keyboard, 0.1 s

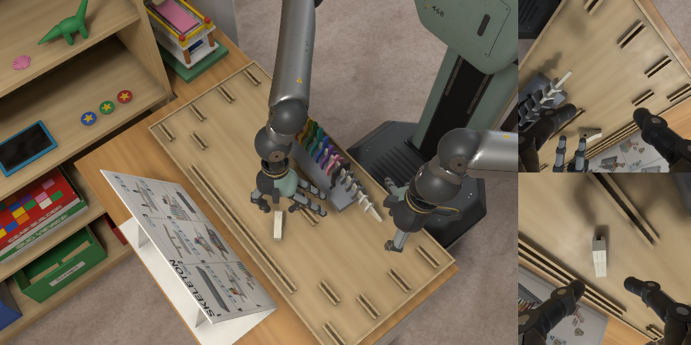R -11 1148 516, 3 99 -17, 100 -4 -4, 40, tips 0 -30 145, 23 103 129, 0 28 146, -23 102 129. L 227 1057 423, -17 98 4, -21 0 -98, 60, tips 0 40 145, 23 -102 129, 0 -38 146, -23 -103 129. Base. Camera 1258, -5 88 47, 100 5 0

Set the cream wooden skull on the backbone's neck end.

R> f9 s1
